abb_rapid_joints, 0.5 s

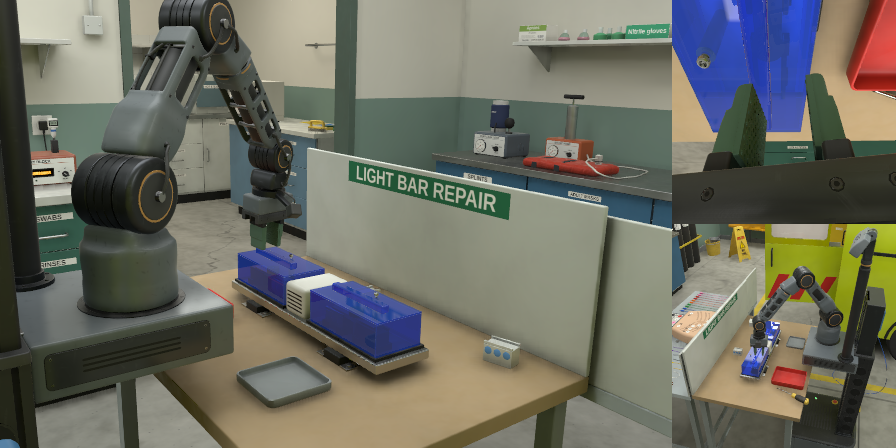R joints -30 31 111 8 38 102, 426 234 148, -2 9 -100, -98 -21 1, 32. Torso joints 581. Base. Camera -241 -951 513, 57 79 -23, 81 -58 2
MoveAbsJ [-30.4,30.7,110.7,8.1,37.6,102.2], vmax, fine, tool0;
g_MoveTo 31.6;
Set_torso [581.4];
Set_base [0.0,0.0,0.0];

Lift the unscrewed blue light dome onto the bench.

MoveAbsJ [-30.1,32.8,107.2,0.4,39.9,120.4], vmax, fine, tool0;
Set_base [0.2,0.0,0.0];
